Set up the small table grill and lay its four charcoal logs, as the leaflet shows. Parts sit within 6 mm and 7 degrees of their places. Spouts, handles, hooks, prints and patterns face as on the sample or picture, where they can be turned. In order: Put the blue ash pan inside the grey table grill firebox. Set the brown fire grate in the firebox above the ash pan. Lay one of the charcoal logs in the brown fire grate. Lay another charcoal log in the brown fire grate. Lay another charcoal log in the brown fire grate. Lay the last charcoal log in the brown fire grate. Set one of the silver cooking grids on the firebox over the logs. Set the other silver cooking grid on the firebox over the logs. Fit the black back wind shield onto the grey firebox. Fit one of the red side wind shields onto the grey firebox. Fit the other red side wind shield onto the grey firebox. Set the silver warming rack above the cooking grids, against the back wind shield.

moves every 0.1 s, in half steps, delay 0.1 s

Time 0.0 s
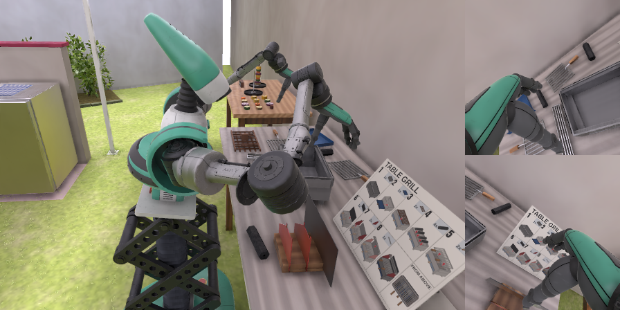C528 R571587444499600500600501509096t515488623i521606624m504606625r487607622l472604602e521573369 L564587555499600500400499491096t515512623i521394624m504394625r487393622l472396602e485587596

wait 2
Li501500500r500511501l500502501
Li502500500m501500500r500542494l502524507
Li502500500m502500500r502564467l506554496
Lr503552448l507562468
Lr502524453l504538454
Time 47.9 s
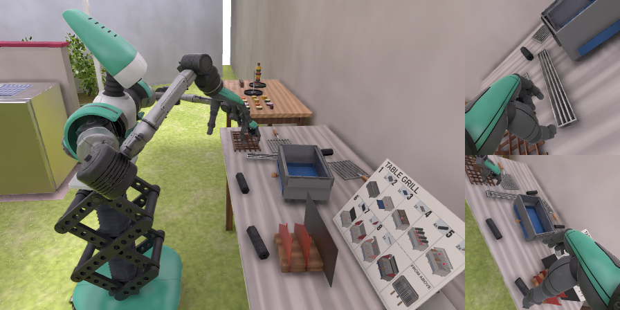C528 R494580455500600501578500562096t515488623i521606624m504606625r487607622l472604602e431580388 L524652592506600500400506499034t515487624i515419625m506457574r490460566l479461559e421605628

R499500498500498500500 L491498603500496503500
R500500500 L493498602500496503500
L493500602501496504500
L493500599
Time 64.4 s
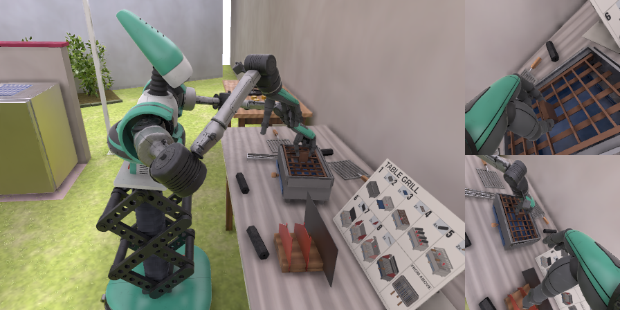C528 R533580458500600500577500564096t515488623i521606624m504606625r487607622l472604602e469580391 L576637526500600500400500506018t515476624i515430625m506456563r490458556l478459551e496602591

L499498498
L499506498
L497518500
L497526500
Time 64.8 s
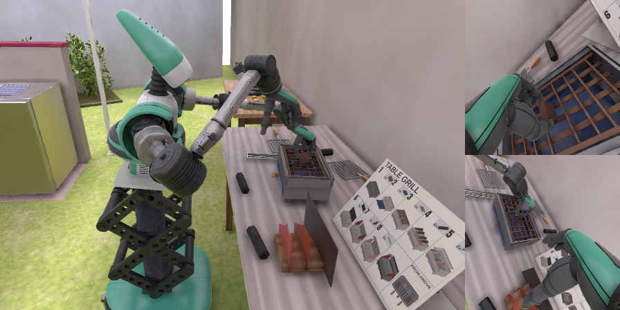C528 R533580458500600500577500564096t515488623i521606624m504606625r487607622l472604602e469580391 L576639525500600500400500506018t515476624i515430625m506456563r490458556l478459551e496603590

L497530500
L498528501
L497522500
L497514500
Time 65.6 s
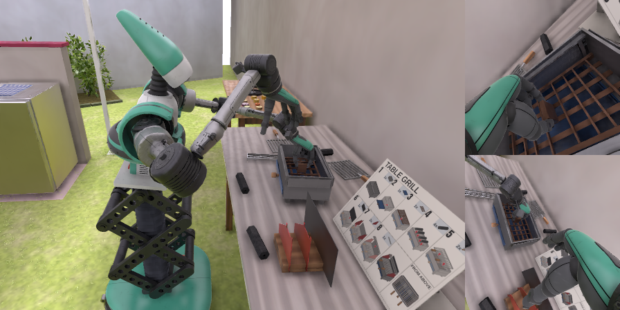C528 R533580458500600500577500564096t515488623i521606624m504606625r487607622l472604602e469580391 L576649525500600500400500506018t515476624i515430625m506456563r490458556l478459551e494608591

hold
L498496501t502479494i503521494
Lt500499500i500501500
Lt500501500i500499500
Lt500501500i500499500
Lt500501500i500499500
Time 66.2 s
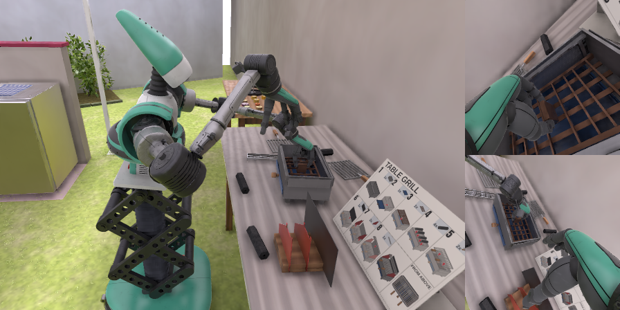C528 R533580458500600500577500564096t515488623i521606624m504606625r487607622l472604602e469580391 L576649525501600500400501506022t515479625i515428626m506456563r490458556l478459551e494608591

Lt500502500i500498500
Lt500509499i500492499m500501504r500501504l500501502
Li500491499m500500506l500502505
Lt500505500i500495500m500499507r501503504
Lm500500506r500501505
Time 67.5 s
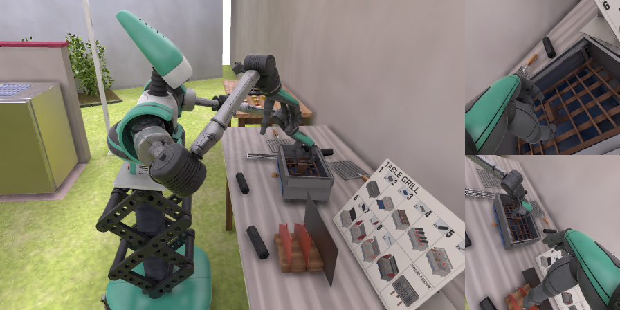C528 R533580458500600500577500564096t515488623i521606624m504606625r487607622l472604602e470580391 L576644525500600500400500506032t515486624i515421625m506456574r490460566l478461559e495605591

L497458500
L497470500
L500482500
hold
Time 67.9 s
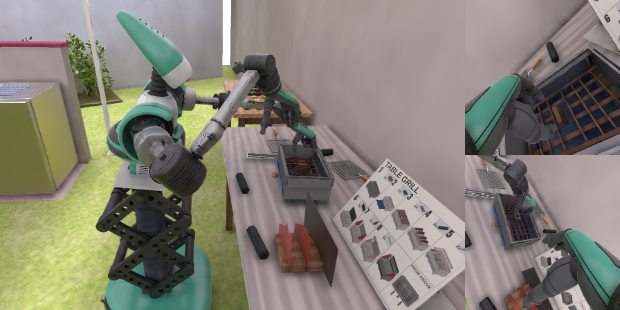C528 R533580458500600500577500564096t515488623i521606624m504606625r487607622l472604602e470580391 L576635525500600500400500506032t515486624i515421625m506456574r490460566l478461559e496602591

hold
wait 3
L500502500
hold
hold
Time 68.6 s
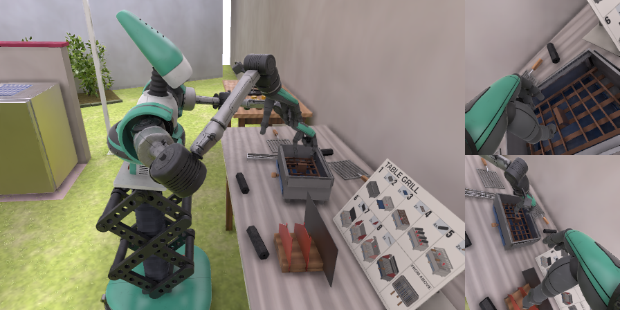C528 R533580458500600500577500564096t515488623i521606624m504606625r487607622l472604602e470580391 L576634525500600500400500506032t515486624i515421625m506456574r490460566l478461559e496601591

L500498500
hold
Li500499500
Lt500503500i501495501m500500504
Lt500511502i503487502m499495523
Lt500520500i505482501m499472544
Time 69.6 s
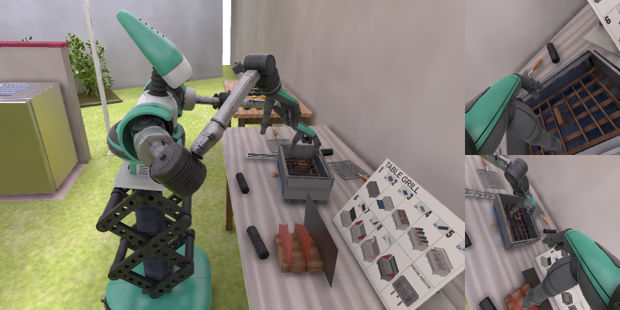C528 R533580458500600500577500564096t515488623i521606624m504606625r487607622l472604602e470580391 L576634525500600500400500506095t515510623i522396625m506406626r490460566l478461559e496601590

hold
hold
L500494500t500496501i500503501m500502500
L500486500t500488501i500510501m500508500
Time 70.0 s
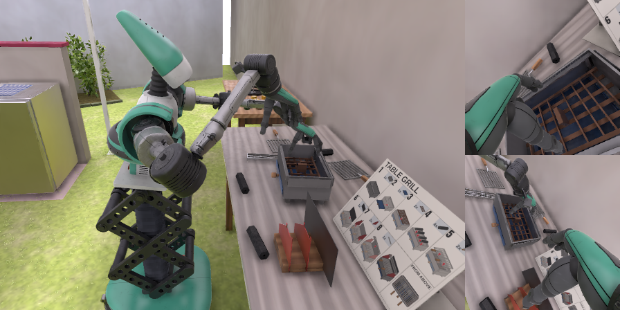C528 R533580458500600500577500564096t515488623i521606624m504606625r487607622l472604602e470580391 L576634525500600500400500506096t515512623i524395624m506394625r490460566l478461559e496601590

L500476500t500483501i500515501m500513500
L500470500t500486500i500513500m500513500
L500468500t500487500i500511500m500513500
L498468501t500494500i500511500m500512500
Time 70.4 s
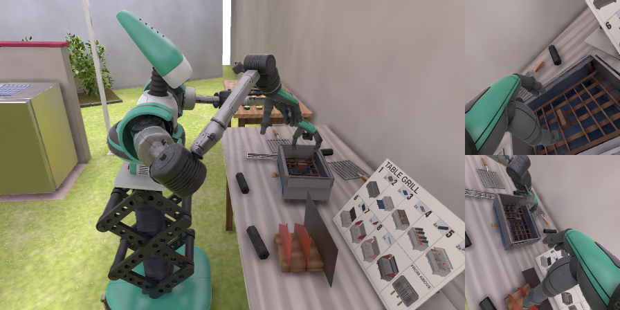C528 R533580458500600500577500564096t515488623i521606624m504606625r487607622l472604602e470580391 L576629525500600500400500506071t515495624i524410625m506408625r490460566l478461559e497600590

L498474501t500494500i500505500m500510500
L500482500t500496500i500505500m500505500
Li500502500m500501500
Lt501487499i499508499m500505499r500500498l501500499
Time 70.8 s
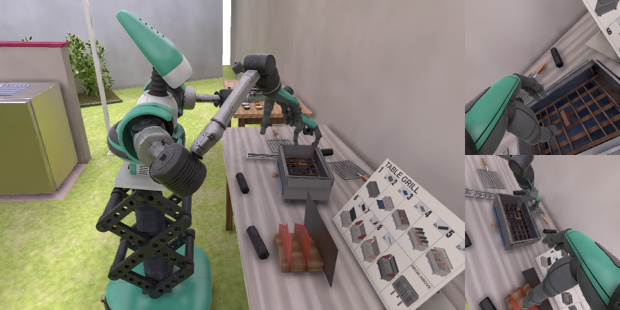C528 R533580458500600500577500564096t515488623i521606624m504606625r487607622l472604602e470580391 L576624525500600500400500506054t515488624i524419625m506419625r490460566l478461559e497597590

Lt500498500i500501500m500501500r500500501l501500501
Lt500501500r500500501
Lm500499501r500500501
B501501495
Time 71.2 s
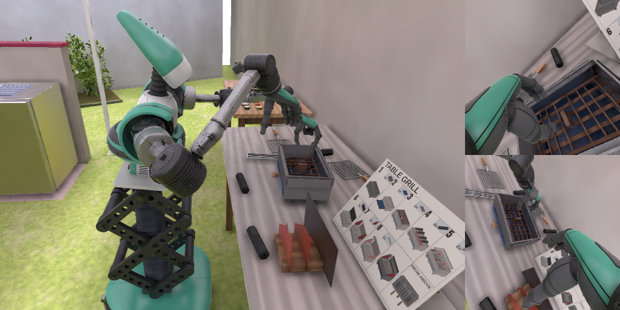C528 R533580458500600500577500564096t515488623i521606624m504606625r487607622l472604602e470580391 L576625525500600500400500506049t515484624i524421625m506420625r490460566l479461560e497597589

B503502487
B505503477
B507503469
B509504460
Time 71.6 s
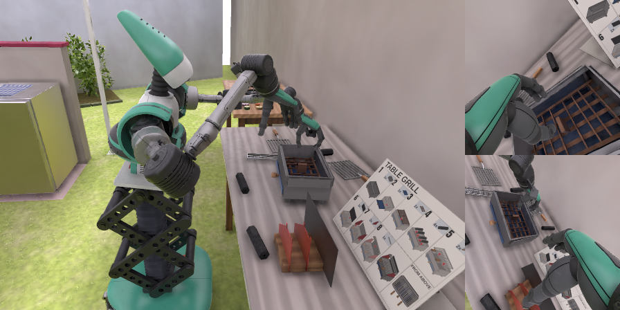C528 R531579453500600500580500561096t515488623i521606624m504606625r487607622l472604602e466580390 L578625519500600500401500511051t515486624i524420625m506420625r490460566l479461560e501597587

B512506451
B513507444
B514507438
B516508432
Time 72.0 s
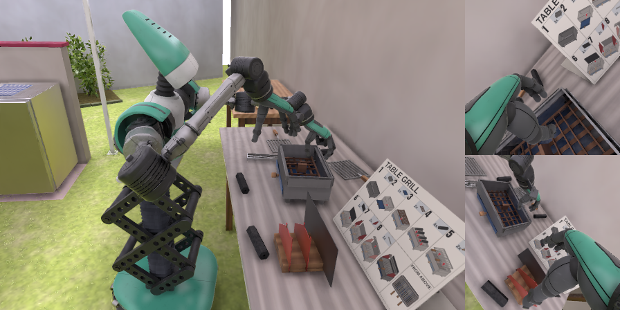C528 R526580440500600500588500548096t515488623i521606624m504606625r487607622l472604602e453580387 L583625497500600500403500526051t515486624i524420625m506420625r490460566l479461560e516597578

B517508427
B518508423
B518509420
B519509418
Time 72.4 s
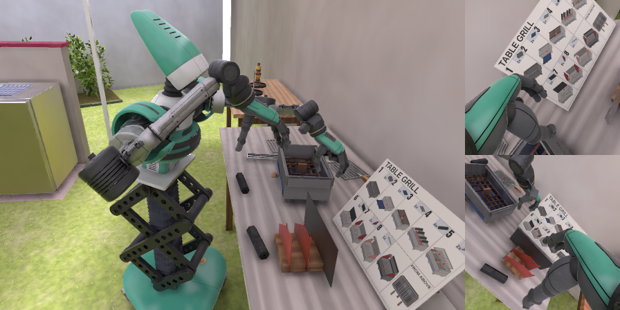C528 R515580421500600500596500527096t515488623i521606624m504606625r487607622l472604602e433580387 L583625465500600500411500546051t515486624i524420625m506420625r490460566l479461560e535597559

L498498501 B519509418
B519509419
B518509421
B518508424
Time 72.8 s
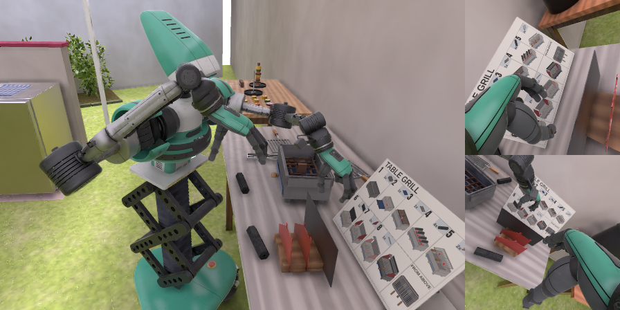C528 R499580405500600500600500503096t515488623i521606624m504606625r487607622l472604602e410580392 L575625431500600500426500567051t515486624i524420625m506420625r490460566l479461560e551597534

B517508427
B515508432
B514507438
B513506445
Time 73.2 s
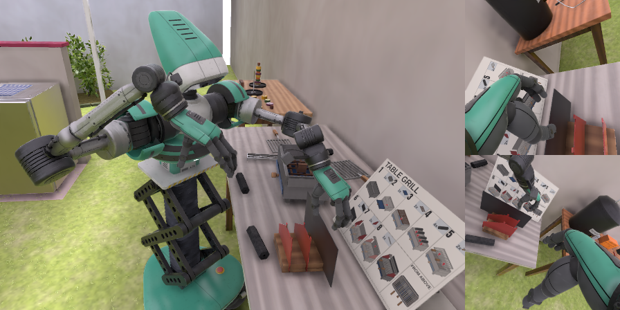C528 R481580394500600500598500481096t515488623i521606624m504606625r487607622l472604602e392580400 L561625403500600500441500581051t515486624i524420625m506420625r490460566l479461560e560597508

B511506452
B509505460
B507504469
B505502478
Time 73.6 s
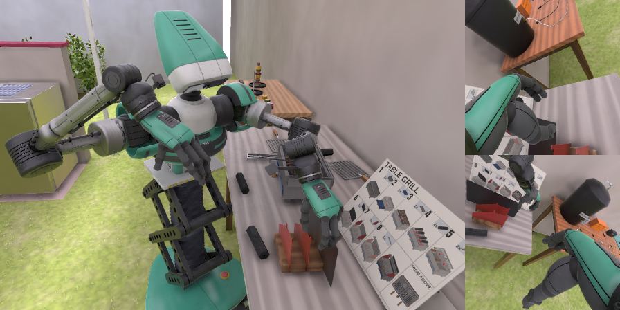C528 R469580389500600500595500468096t515488623i521606624m504606625r487607622l472604602e380580409 L550625388500600500453500588051t515486624i524420625m506420625r490460566l479461560e563597490

B503501488
hold
hold
hold
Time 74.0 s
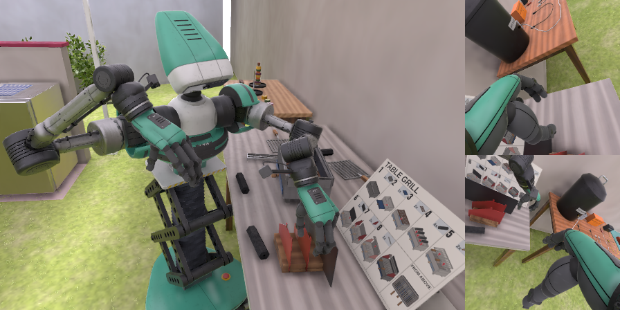C528 R466580388500600500594500465096t515488623i521606624m504606625r487607622l472604602e377580411 L547625384500600500456500590051t515486624i524420625m506420625r490460566l479461560e564597485

hold
hold
L505498506
L511494514
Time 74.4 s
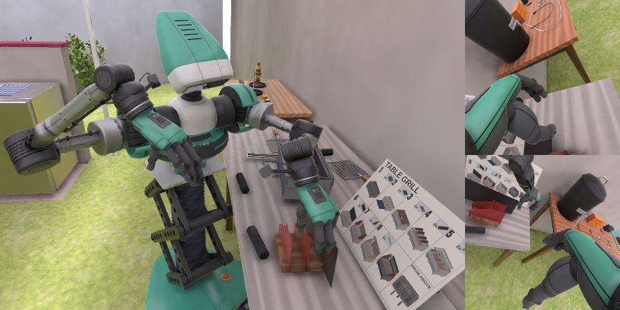C528 R466580389500600500594500465096t515488623i521606624m504606625r487607622l472604602e377580411 L547624384500600500456500590051t515486624i524420625m506420625r490460566l479461560e564597485

L524490527
L535486542
L550482558
L561478569
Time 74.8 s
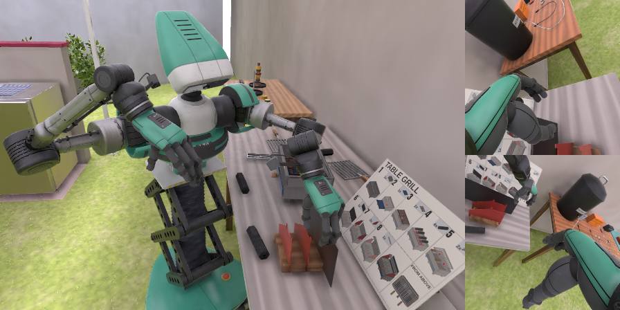C528 R466580389500600500594500465096t515488623i521606624m504606625r487607622l472604602e377580411 L553622391500600499456501590051t515486624i524420625m506420625r490460566l479461560e568598490

L566478575
L568476579e537492575
L568474579e534488580
L568474579
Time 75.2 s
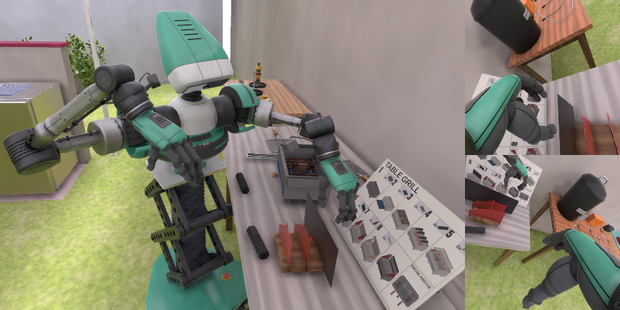C528 R466580389500600500594500465096t515488623i521606624m504606625r487607622l472604602e377580411 L567617408500600499456501590051t515486624i524420625m506420625r490460566l479461560e577598505

L567476577
L567476577
L568476579503504500500
L568474579504506502500
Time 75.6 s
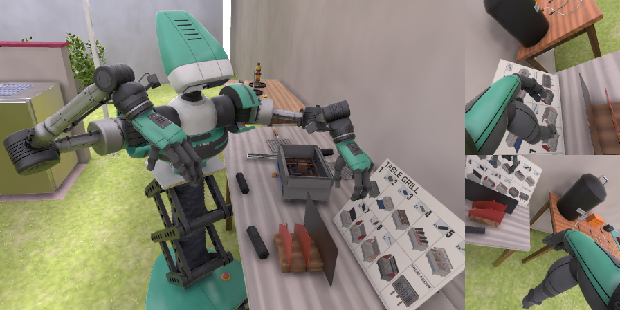C528 R466580389500600500594500465096t515488623i521606624m504606625r487607622l472604602e377580411 L582612424500600499456501590051t515486624i524420625m506420625r490460566l479461560e582596523

L570474577504510502500
L569476576504512502500
L569476576507516502500e499480554
L567476577507520502500
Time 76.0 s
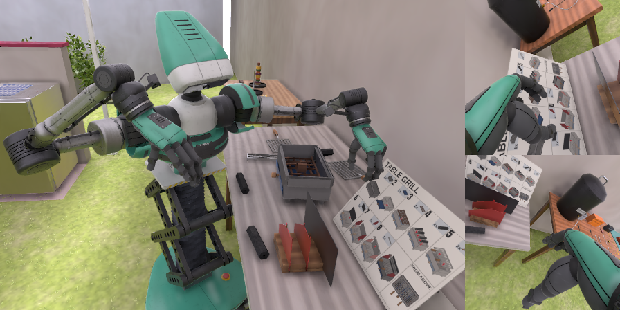C528 R466580389500600500594500465096t515488623i521606624m504606625r487607622l472604602e377580411 L597607441499600502464498593051t515486624i524420625m506420625r490460566l479461560e583594537

L567474577507520502500
L567476577510520503500
L569478576508520501500
L569482576508520501500
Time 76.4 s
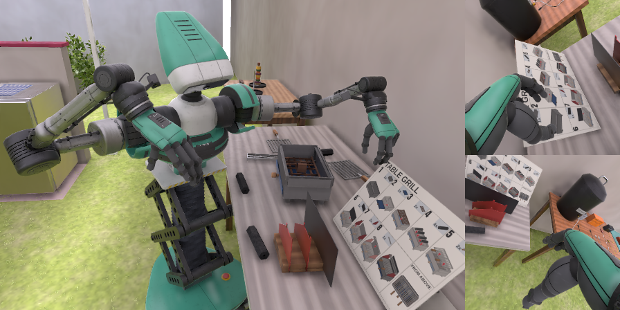C528 R466579389500600500594500465096t515488623i521606624m504606625r487607622l472604602e378580411 L612602458498600508478492597051t515486624i524420625m506420625r490460566l479461560e582591545

L567488577508520501500
L567494577510520500500
L565506574509520498500
L561520569507520499500
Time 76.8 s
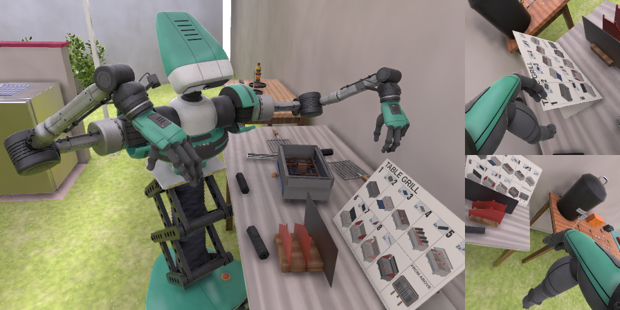C528 R466580389500600500594500465096t515488623i521606624m504606625r487607622l472604602e378580411 L627599475499599514493486599051t515486624i524420625m506420625r490460566l479461560e582589547

L556538563507518499500
L550554555507514499500
L541572547506512498500
L535584539506510498500e496510518
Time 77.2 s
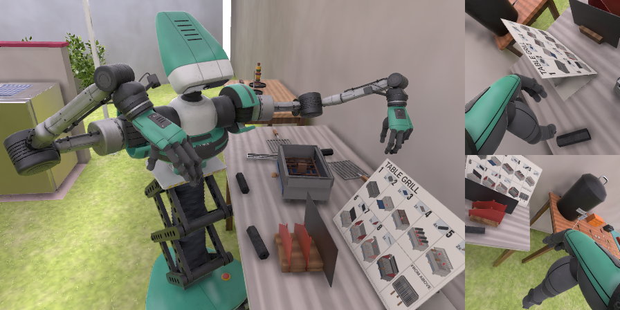C528 R466580389500600500594500465096t515488623i521606624m504606625r487607622l472604602e378580411 L639609488500598518505482598051t515486624i524420625m506420625r490460566l479461560e582590547

L530592535504508499500
L526594530502508499500
L525596529502508499500
L526594528504508499500
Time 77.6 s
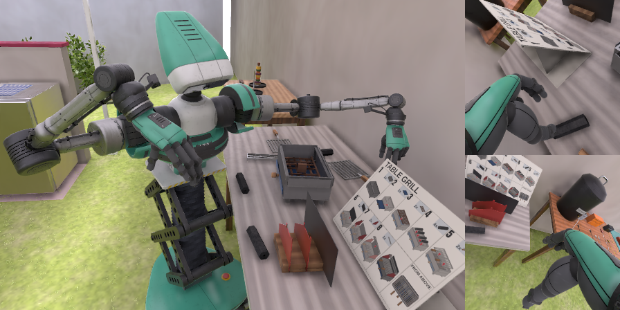C528 R466580389500600500594500465096t515488623i521606624m504606625r487607622l472604602e378580411 L645629495503598521512479597051t515486624i524420625m506420625r490460566l479461560e581593550

L522594526504508499500
L521590524502506499500
L519574521502504499500
L516558518502504499500
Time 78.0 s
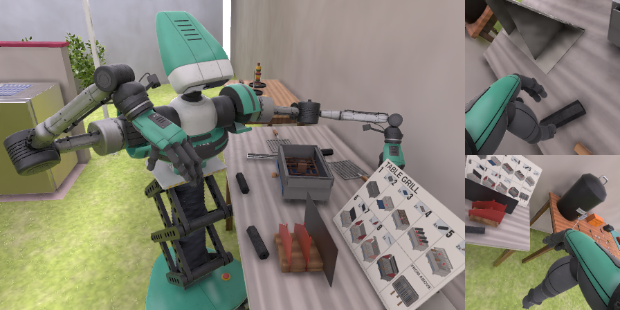C528 R466580389500600500594500465096t515488623i521606624m504606625r487607622l472604602e378580411 L650649501504597523517477596051t515486624i524420625m506420625r490460566l479461560e581598548

L509538511502504499500
L505522506
hold
L501502502
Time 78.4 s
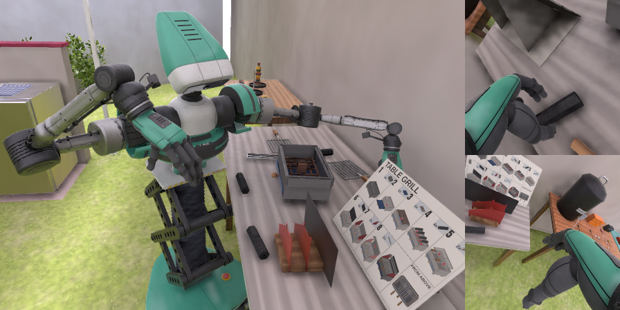C528 R466580389500600500594500465096t515488623i521606624m504606625r487607622l472604602e378580411 L652657503505597524518476595051t515486624i524420625m506420625r490460566l479461560e581601545

hold
hold
L500508500
L500518500
L500532503
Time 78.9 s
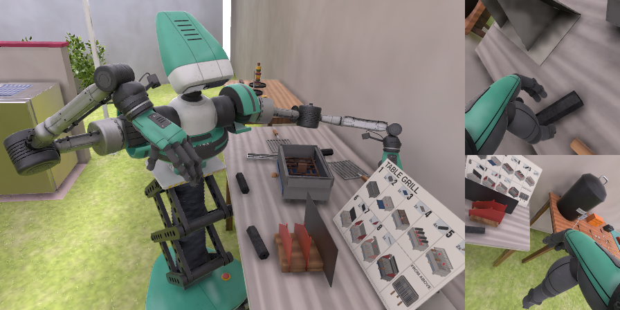C528 R466580389500600500594500465096t515488623i521606624m504606625r487607622l472604602e378580411 L652658503505597524518476595051t515486624i524420625m506420625r490460566l479461560e581601545

L501538502
L500538500500502500500
L500534500
L500526500
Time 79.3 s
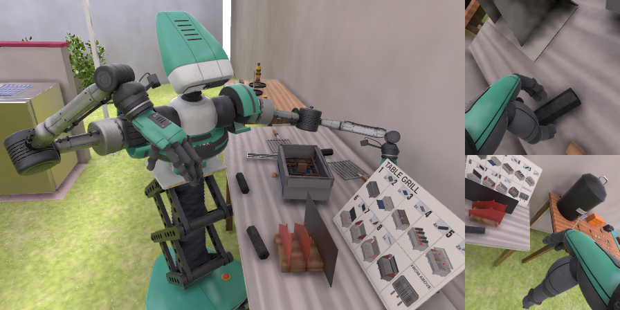C528 R466580389500600500594500465096t515488623i521606624m504606625r487607622l472604602e378580411 L652666504505597524519476595051t515486624i524420625m506420625r490460566l479461560e581604543

L500520500
L500514500
L500508500
L500504500
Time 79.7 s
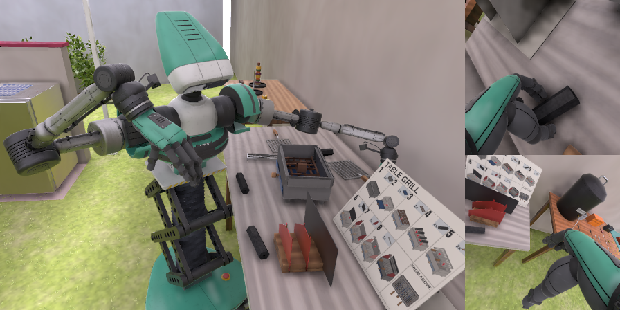C528 R466580389500600500594500465096t515488623i521606624m504606625r487607622l472604602e378580411 L652670504505597524519476595051t515486624i524420625m506420625r490460566l479461560e581606541

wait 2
Li500499500
Lt500497500i500503500m500503500
Lt500494500i500505500m500505500
Lm500505500
Li500505500m500505500
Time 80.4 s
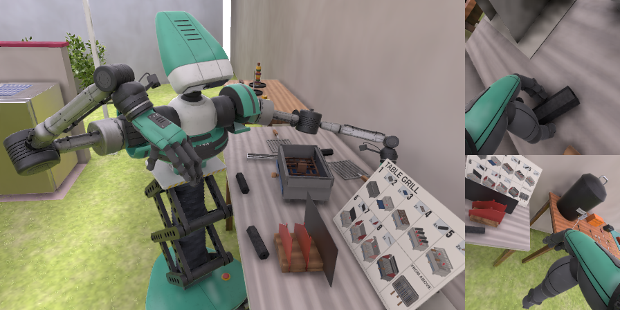C528 R466580389500600500594500465096t515488623i521606624m504606625r487607622l472604602e378580411 L652670504505597524519476595046t515484624i524423625m506423625r490460566l479461560e581606541

Lt500497500i500505500m500505500
Lt500497500i500505500m500505500
Lt500497500i500505500m500505500
Lt500497500i500505500m500505500
